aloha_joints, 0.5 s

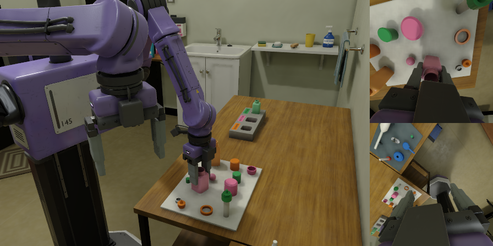R joints 138 20 50 72 102 110 -160, 556 -150 329, 0 0 -100, -36 -93 0, 94. L joints 147 -12 6 117 23 -34 3, 437 177 55, 0 0 -100, -8 -100 0, 43. Torso joints 685. Base. Camera 921 -404 595, -62 66 -43, 74 67 -3
[2.563, -0.208, 0.105, 2.043, 0.394, -0.593, 0.057, 0.46, 2.409, 0.352, 0.874, 1.249, 1.780, 1.917, -2.785, 1.00, 0.685, 0.000, 0.000, 0.000]

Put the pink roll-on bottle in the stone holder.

[2.700, -0.175, 0.085, 2.082, 0.401, -0.713, 0.087, 0.42, 2.411, 0.353, 0.874, 1.252, 1.780, 1.916, -2.783, 1.00, 0.686, 0.000, 0.000, -0.001]
